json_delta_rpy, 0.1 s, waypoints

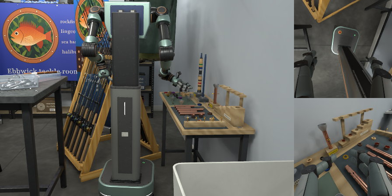R 54 -462 145, -43 -81 -39, -87 49 -7, 32, tips 0 -25 145, 12 24 146, -12 24 147. L 145 191 115, -10 -20 -97, 15 -97 19, 126, tips 0 75 145, 12 -74 147, -12 -74 147. Base. Camera -1852 -230 496, 97 4 -22, 5 -100 1

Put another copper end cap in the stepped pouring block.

{"right": {"position": {"x": 1.2, "y": 0.2, "z": -0.1}, "rotation": {"roll": 0.2, "pitch": 0.1, "yaw": 0.0}, "thumb": {"thumb_x": 0.0, "thumb_y": 0.1, "thumb_z": 0.0}, "index": {"index_x": 0.0, "index_y": -1.5, "index_z": -0.8}, "middle": {"middle_x": 0.0, "middle_y": -0.1, "middle_z": 0.0}}, "left": {"position": {"x": 1.3, "y": 0.2, "z": -0.3}, "rotation": {"roll": -0.1, "pitch": -0.2, "yaw": -0.3}}, "base": {"forward": -23.8, "left": -7.7, "turn_left": -6.3}}
